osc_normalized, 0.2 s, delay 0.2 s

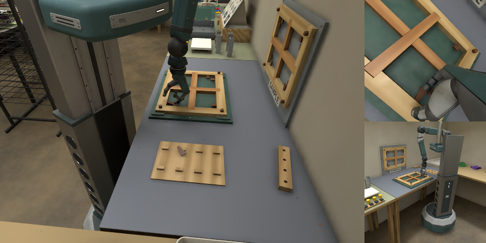R 56 270 844, -53 -29 -80, 70 39 -60, 29, tips 15 17 125, 15 78 126, 6 44 74. Base. Camera 572 -389 1366, -45 65 -62, 82 57 1

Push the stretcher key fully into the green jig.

[-0.015, -0.004, 0.006, 0.000, 0.000, 0.000, 0.40, 0.000, 0.000, 0.000, 0.002, -0.010, -0.002, 0.000, 0.000, 0.000, 0.000, 0.000, 0.000]
